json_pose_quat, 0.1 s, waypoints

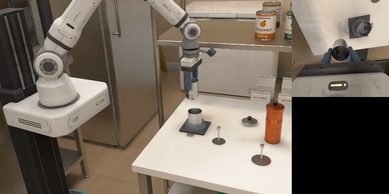R 494 318 141, 0 0 -100, 0 -100 0, 53. Camera 1002 -854 689, -48 77 -42, 86 50 -8
{"arm": {"position": [0.494, 0.318, 0.141], "rotation": [0.001, -1.000, -0.002, 0.002], "gripper": 0.053}}

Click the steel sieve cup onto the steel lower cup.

{"arm": {"position": [0.519, 0.267, 0.153], "rotation": [0.000, -1.000, 0.000, 0.000], "gripper": 0.038}}
